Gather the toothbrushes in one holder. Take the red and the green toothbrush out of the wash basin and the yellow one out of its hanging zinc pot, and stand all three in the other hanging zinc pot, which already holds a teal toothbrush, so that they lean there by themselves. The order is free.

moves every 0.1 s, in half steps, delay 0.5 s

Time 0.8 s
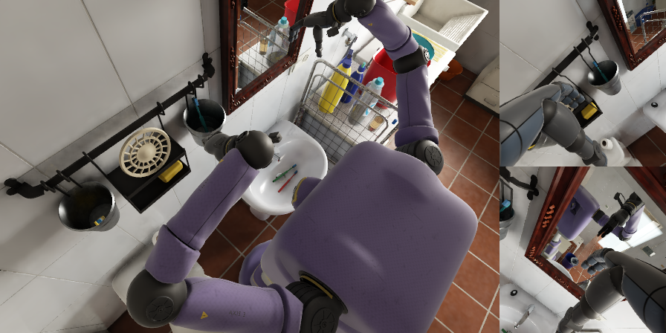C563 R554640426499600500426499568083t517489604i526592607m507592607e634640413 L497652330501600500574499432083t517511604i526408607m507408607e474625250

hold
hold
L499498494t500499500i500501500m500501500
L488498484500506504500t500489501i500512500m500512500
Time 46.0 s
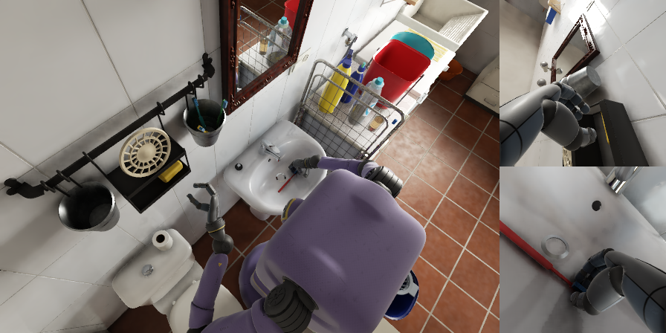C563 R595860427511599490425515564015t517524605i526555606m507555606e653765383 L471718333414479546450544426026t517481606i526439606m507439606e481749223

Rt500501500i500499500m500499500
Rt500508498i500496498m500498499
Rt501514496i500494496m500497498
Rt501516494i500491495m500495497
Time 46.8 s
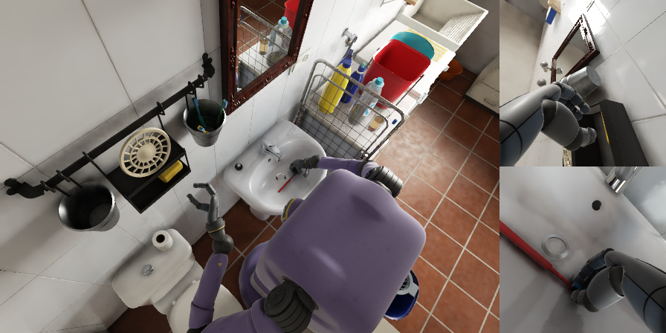C563 R595860427512599490425515564005t517528605i526549607m507549607e653765383 L471718333414479546450544426026t517481606i526439606m507439606e481749223

R498418501
R502408499
R505402496
R509398491
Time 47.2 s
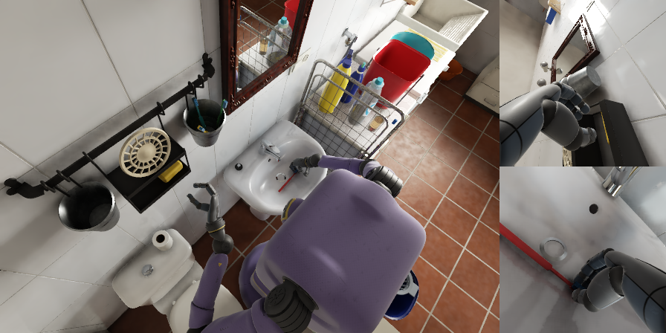C563 R595856427511599489425516564004t517529605i526549606m507549606e655764384 L471718333414479546450544426026t517481606i526439606m507439606e481749223

R512398488
R514398487
R514404489
R513412489
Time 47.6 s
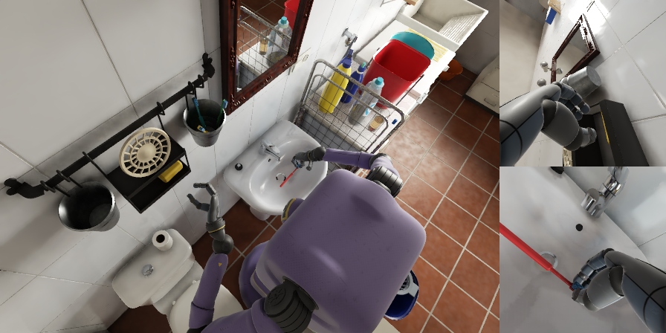C563 R595838428511599489425516564004t517529605i526549606m507549606e664756387 L471718333414479546450544426026t517481606i526439606m507439606e481749223

R511426490
R509438491
R507450492
R506462495
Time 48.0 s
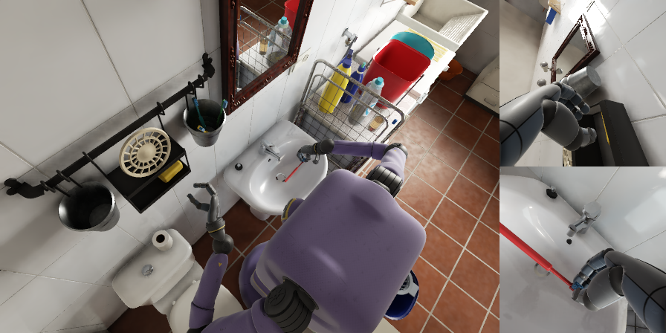C563 R597816425511599490425515564004t517529605i526549606m507549606e674741392 L471718333414479546450544426026t517481606i526439606m507439606e481749223

R505476496
hold
R501496497
hold
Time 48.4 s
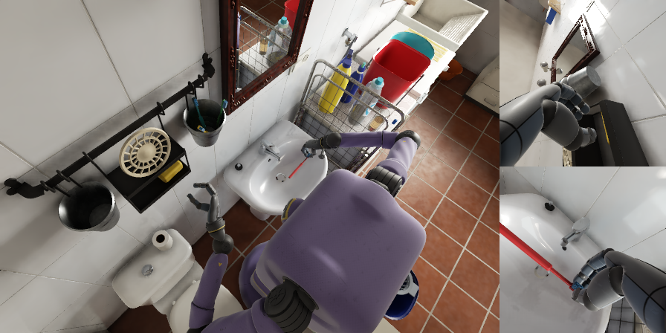C563 R599801424511599490424515564004t517529605i526549606m507549606e678725396 L471718333414479546450544426026t517481606i526439606m507439606e481749223

hold
hold
hold
hold
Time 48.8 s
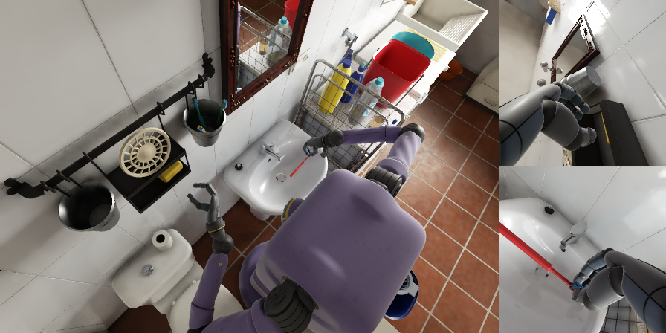C563 R599797423511599489424515564004t517529605i526549606m507549606e678716399 L471718333414479546450544426026t517481606i526439606m507439606e481749223

R503498496
hold
hold
hold
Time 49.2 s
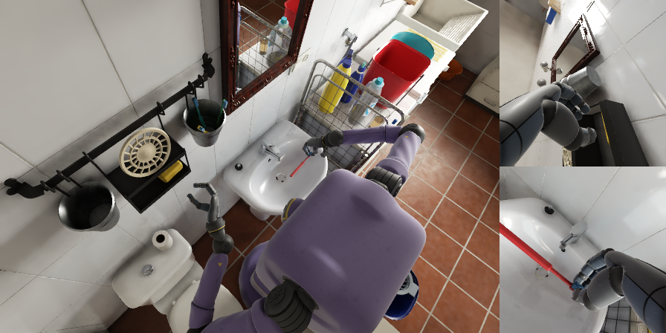C563 R599797423511599489424515564004t517529605i526549606m507549606e678716399 L471718333414479546450544426026t517481606i526439606m507439606e481749223

R489480496504496500500
R475462494509490500500
R460446491513482500500
R448434490519478502500
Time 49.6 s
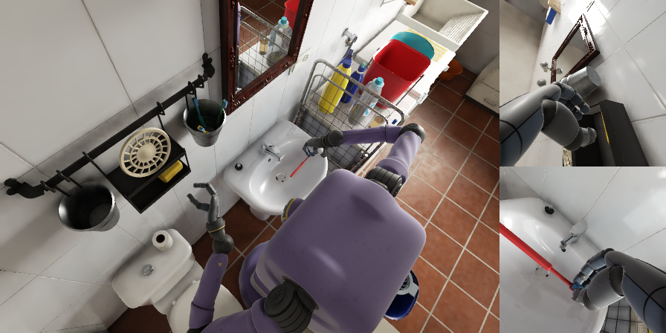C563 R599797423511599489424515564004t517529605i526549606m507549606e678716399 L471718333414479546450544426026t517481606i526439606m507439606e481749223

R441422489521474503500
R437416489521472503500
R435414489521470503500
R434414488523470502500
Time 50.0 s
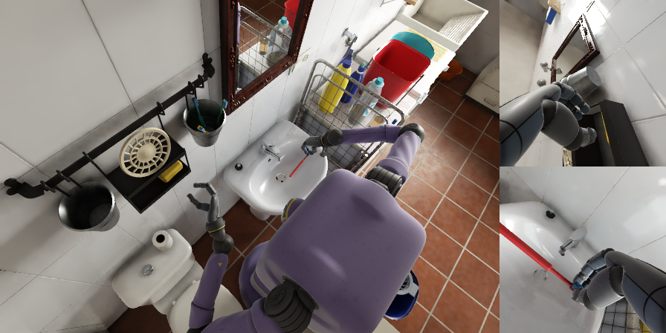C563 R596792423512599494421513560004t517529605i526549606m507549606e678716399 L471718333414479546450544426026t517481606i526439606m507439606e481749223

R436414487523470502500
R436414487524470504500
R436414487524472504500
R438414486524472504500
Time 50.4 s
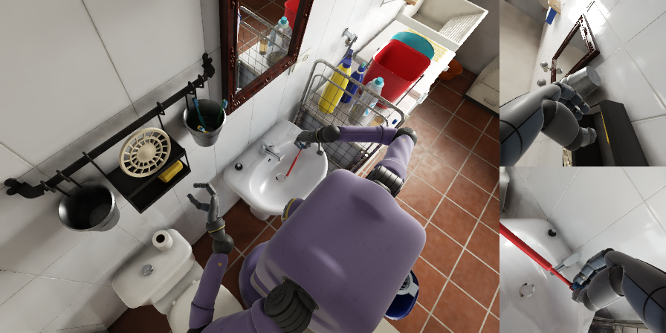C563 R582776421509599512411503545004t517529605i526549606m507549606e675724400 L471718333414479546450544426026t517481606i526439606m507439606e481749223

R440414482524472504500
R441412480524472504500
R444412476526474503500
R446414475527474505500
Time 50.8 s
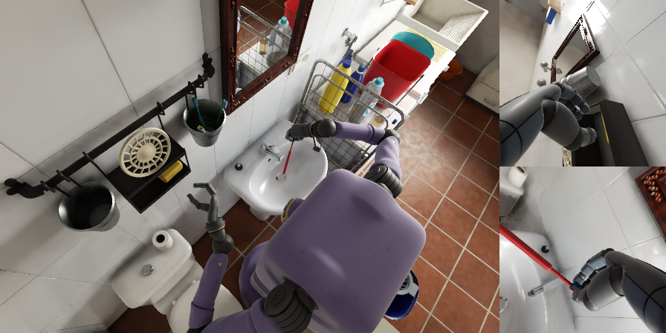C563 R568758419503595531403495524004t517529605i526549606m507549606e664733403 L471718333414479546450544426026t517481606i526439606m507439606e481749223

R447412473528474507500
R450412471526474507500
R453414467527476505500
R454414465527476505500
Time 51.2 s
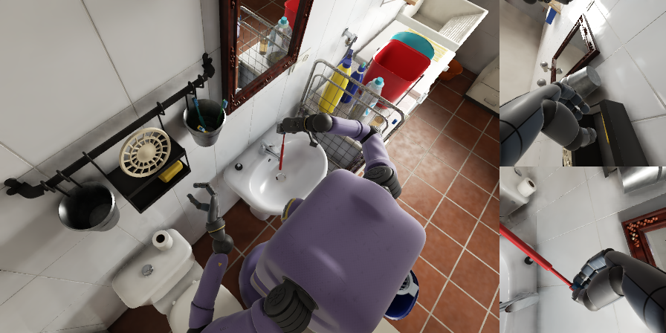C563 R554739416493588547400491502004t517529605i526549606m507549606e647735409 L471718333414479546450544426026t517481606i526439606m507439606e481749223

R455412462528476507500
R457412461529476508500
R458414460529478508500
R461414457529478508500
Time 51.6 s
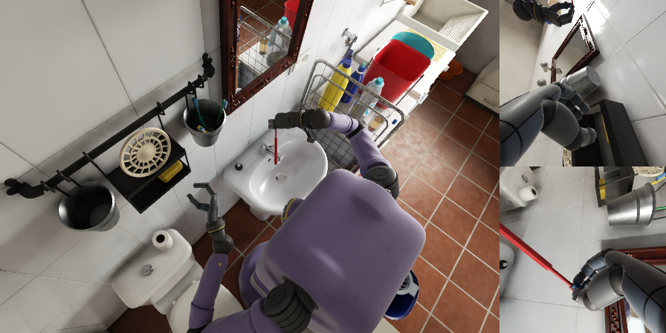C563 R542720411479576561402489481004t517529605i526549606m507549606e630731413 L471718333414479546450544426026t517481606i526439606m507439606e481749223

R464414453529478510500
R466414452529480510500
R467414451529480510500
R468414449529480510500
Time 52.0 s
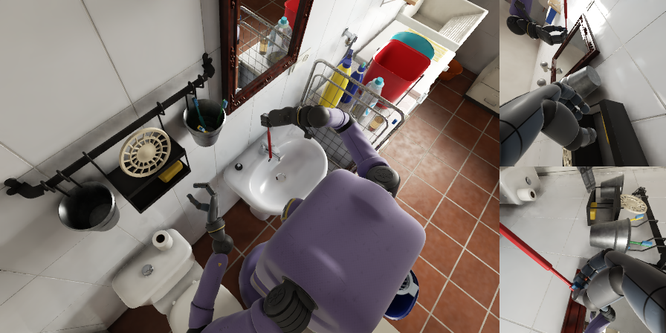C563 R532701403464561571408491462004t517529605i526549606m507549606e615722415 L471718333414479546450544426026t517481606i526439606m507439606e481749223

R469414446529480510500
R469414446530480512500
R470416448530480512500
R472416447530480512500
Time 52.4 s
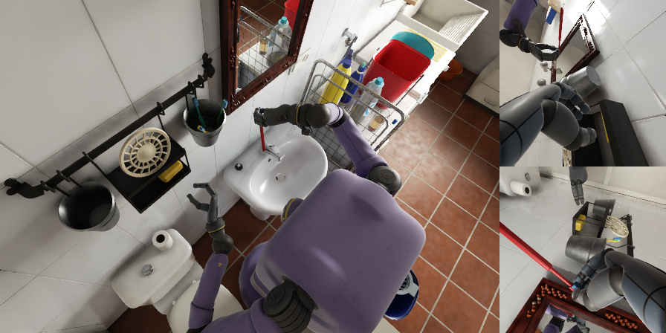C563 R523682393450541576416496446004t517529605i526549606m507549606e603712413 L471718333414479546450545426026t517481606i526439606m507439606e481749223

R472414447530480512500
R470414448529482510500
R465418450528482511500
R455424453528482511500
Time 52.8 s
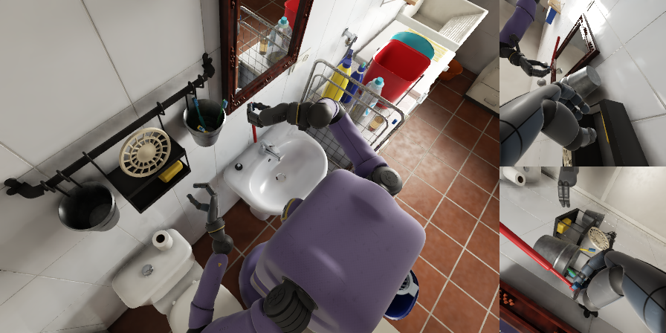C563 R515663382436520574425503434004t517529605i526549606m507549606e594700409 L471718332414479546450545426026t517481606i526439606m507439606e481749223

R440436460522484509500
R430448465517488507500
R423466475513492505500
R423480484509494505500
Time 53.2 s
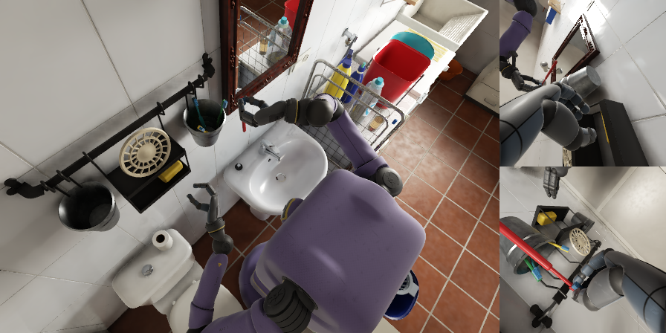C563 R507644371425498567434514426004t517529605i526549606m507549606e587688403 L471718332414479546450545426026t517481606i526439606m507439606e481749223

R434490492
R447498497
R462500499
R475498499
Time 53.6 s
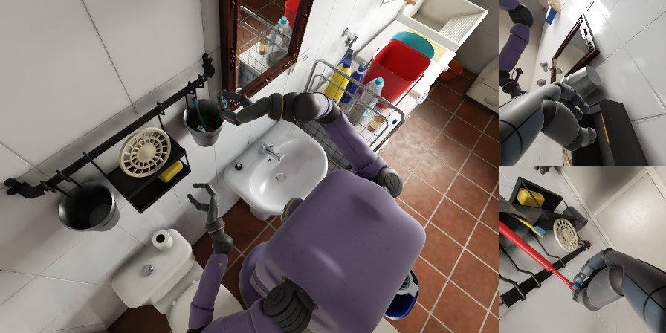C563 R493631362419484557441522422004t517529605i526549606m507549606e579680394 L471718332414479546450545426026t517481606i526439606m507439606e481749223

R489498501
hold
hold
hold
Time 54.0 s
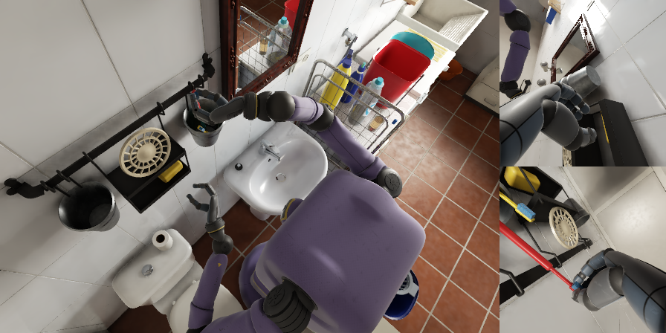C563 R478630361418482555442523422004t517529605i526549606m507549606e572678386 L471718332414479546450545426026t517481606i526439606m507439606e481749223

hold
hold
R507496501
hold
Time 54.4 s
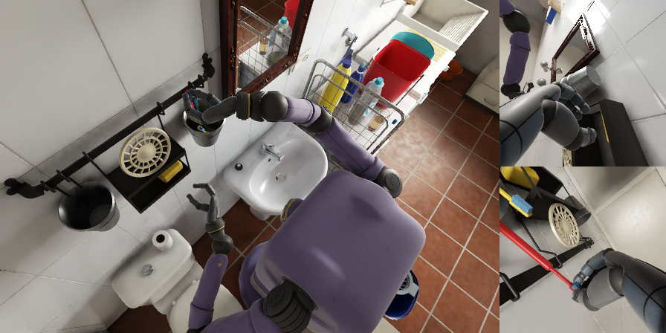C563 R475630361418482555442523422004t517529605i526549606m507549606e570677383 L471718332414479546450545426026t517481606i526439606m507439606e481749223

R507496501
hold
hold
R504518503499500498500
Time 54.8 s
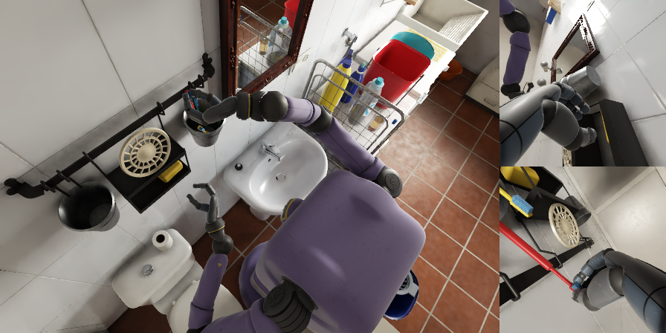C563 R475630361418482555442523422004t517529605i526549606m507549606e570677384 L471718332414479546450545426026t517481606i526439606m507439606e481749223

R502540508
R497554512496502497500
R497558512
R497562512496500497500
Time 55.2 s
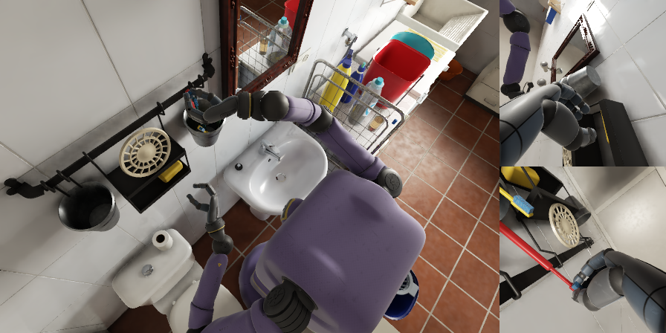C563 R475630361419482555442523422004t517529605i526549606m507549606e570677384 L471718332414479546450545426026t517481606i526439606m507439606e481749223

R499562512496500497500
R500562513496500497500
R497560512496500497500
R497558512496500497500
